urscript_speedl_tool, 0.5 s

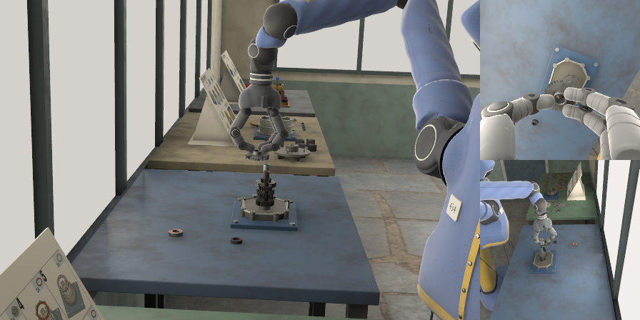R 59 390 1823, -2 100 0, 97 2 24, 13, tips 0 -20 159, 15 16 160, -15 15 160. Base. Camera 567, 1 22 97, 100 -3 0

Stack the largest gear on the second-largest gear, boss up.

speedl(in_tool([0.004, 0.042, 0.007, 0.00, 0.00, 0.00]), a=5)
rq_move(255)
set_thumb([0.000, 0.000, 0.000])
set_index([0.000, 0.000, 0.000])
set_middle([0.000, 0.000, 0.000])
set_base([0.000, 0.000, 0.000])
